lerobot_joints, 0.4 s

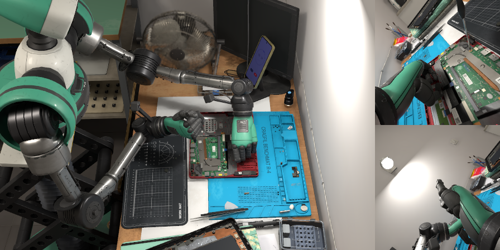R joints 18 13 -61 103 82 79 5, 466 -3 217, 86 35 38, 31 -94 15, 0, tips 54 100 77, 23 47 56, 5 45 53, -12 42 47, -29 40 43. L joints 53 4 -34 57 60 -81 -68, 555 -10 10, 0 1 -100, 6 100 1, 1, tips 18 -35 106, 18 -59 108, 7 -43 74, -10 -40 65, -21 -39 59. Torso joints 226. Base. Camera 439 -1183 1246, -2 73 -68, 100 -3 -6
{"right_j1.pos": 18.1, "right_j2.pos": 12.9, "right_j3.pos": -61.2, "right_j4.pos": 102.7, "right_j5.pos": 82.1, "right_j6.pos": 79.2, "right_j7.pos": 5.2, "right_grip.pos": 0, "right_thumb_x.pos": 53.7, "right_thumb_y.pos": 99.7, "right_thumb_z.pos": 77.5, "right_index_x.pos": 22.6, "right_index_y.pos": 46.5, "right_index_z.pos": 56.4, "right_middle_x.pos": 4.8, "right_middle_y.pos": 44.7, "right_middle_z.pos": 53.2, "right_ring_x.pos": -12.0, "right_ring_y.pos": 42.0, "right_ring_z.pos": 46.7, "right_little_x.pos": -29.2, "right_little_y.pos": 40.4, "right_little_z.pos": 43.5, "left_j1.pos": 53.4, "left_j2.pos": 3.7, "left_j3.pos": -34.1, "left_j4.pos": 57.1, "left_j5.pos": 59.6, "left_j6.pos": -81.3, "left_j7.pos": -68.5, "left_grip.pos": 1, "left_thumb_x.pos": 17.9, "left_thumb_y.pos": -35.4, "left_thumb_z.pos": 106.1, "left_index_x.pos": 18.2, "left_index_y.pos": -59.1, "left_index_z.pos": 107.8, "left_middle_x.pos": 6.5, "left_middle_y.pos": -43.5, "left_middle_z.pos": 74.2, "left_ring_x.pos": -9.7, "left_ring_y.pos": -39.8, "left_ring_z.pos": 65.5, "left_little_x.pos": -21.2, "left_little_y.pos": -39.0, "left_little_z.pos": 59.2, "t1.pos": 226.0, "forward.pos": 0.0, "left.pos": 0.0, "turn_left.pos": 0.0}

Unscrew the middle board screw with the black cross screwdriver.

{"right_j1.pos": 19.0, "right_j2.pos": 24.9, "right_j3.pos": -63.2, "right_j4.pos": 110.4, "right_j5.pos": 85.7, "right_j6.pos": 65.9, "right_j7.pos": 15.4, "right_grip.pos": 0, "right_thumb_x.pos": 54.6, "right_thumb_y.pos": 99.6, "right_thumb_z.pos": 77.3, "right_index_x.pos": 22.9, "right_index_y.pos": 48.3, "right_index_z.pos": 55.3, "right_middle_x.pos": 4.8, "right_middle_y.pos": 47.6, "right_middle_z.pos": 52.2, "right_ring_x.pos": -12.2, "right_ring_y.pos": 44.0, "right_ring_z.pos": 45.9, "right_little_x.pos": -29.6, "right_little_y.pos": 41.5, "right_little_z.pos": 42.1, "left_j1.pos": 53.4, "left_j2.pos": 3.5, "left_j3.pos": -34.3, "left_j4.pos": 56.2, "left_j5.pos": 59.3, "left_j6.pos": -80.9, "left_j7.pos": -68.8, "left_grip.pos": 3, "left_thumb_x.pos": 17.9, "left_thumb_y.pos": -35.4, "left_thumb_z.pos": 106.1, "left_index_x.pos": 17.2, "left_index_y.pos": -62.5, "left_index_z.pos": 111.2, "left_middle_x.pos": 6.5, "left_middle_y.pos": -43.9, "left_middle_z.pos": 74.8, "left_ring_x.pos": -9.7, "left_ring_y.pos": -39.8, "left_ring_z.pos": 65.6, "left_little_x.pos": -20.7, "left_little_y.pos": -38.4, "left_little_z.pos": 58.6, "t1.pos": 225.7, "forward.pos": -0.2, "left.pos": 0.0, "turn_left.pos": 0.0}
